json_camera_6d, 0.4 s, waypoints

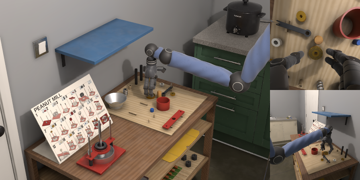R 99 1 2512, 2 87 50, -31 48 -82, 69, tips 0 -47 176, 15 45 178, -15 45 178. Base. Camera 2129, -1 -86 -51
{"arm": {"position": [0.099, 0.001, 2.512], "rotation": [0.952, 0.136, -0.274, -0.305, 0.482, -0.821], "gripper": 0.069, "thumb": [0.000, -0.047, 0.176], "index": [0.015, 0.045, 0.178], "middle": [-0.015, 0.045, 0.178]}, "base": [0.000, 0.000, 0.000]}

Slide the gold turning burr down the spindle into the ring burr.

{"arm": {"position": [0.094, 0.024, 2.526], "rotation": [0.953, 0.134, -0.273, -0.304, 0.482, -0.822], "gripper": 0.069, "thumb": [0.000, -0.047, 0.176], "index": [0.015, 0.045, 0.178], "middle": [-0.015, 0.045, 0.178]}, "base": [0.000, 0.000, 0.000]}
